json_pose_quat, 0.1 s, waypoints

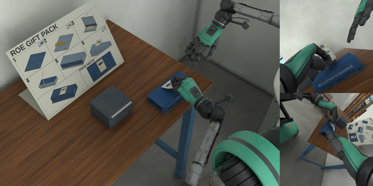R 597 -223 874, -1 7 -100, -13 99 7, 29, tips 55 104 74, 26 143 97, 4 153 102, -18 145 97, -40 123 85. L 539 -8 890, 81 9 -58, -58 -1 -81, 0, tips 15 -41 123, 23 -51 126, 7 -51 125, -10 -43 56, -22 -42 51. Base. Camera -135 641 1953, 52 -37 -77, -58 -81 -1
{"right": {"position": [0.597, -0.223, 0.874], "rotation": [0.001, 0.066, -0.997, -0.033], "gripper": 0.029, "thumb": [0.055, 0.104, 0.074], "index": [0.026, 0.143, 0.097], "middle": [0.004, 0.153, 0.102], "ring": [-0.018, 0.145, 0.097], "little": [-0.040, 0.123, 0.085]}, "left": {"position": [0.539, -0.008, 0.890], "rotation": [0.350, -0.646, 0.610, -0.297], "gripper": 0.000, "thumb": [0.015, -0.041, 0.123], "index": [0.023, -0.051, 0.126], "middle": [0.007, -0.051, 0.125], "ring": [-0.010, -0.043, 0.056], "little": [-0.022, -0.042, 0.051]}, "base": [0.000, 0.000, 0.000]}

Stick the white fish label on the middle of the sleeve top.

{"right": {"position": [0.598, -0.223, 0.874], "index": [0.026, 0.143, 0.098], "ring": [-0.017, 0.145, 0.097]}, "left": {"position": [0.535, -0.009, 0.877], "rotation": [0.350, -0.646, 0.610, -0.296], "gripper": 0.001, "thumb": [0.016, -0.051, 0.119], "index": [0.021, -0.044, 0.123], "middle": [0.005, -0.046, 0.121], "ring": [-0.011, -0.043, 0.056]}, "base": [0.000, 0.000, 0.001]}
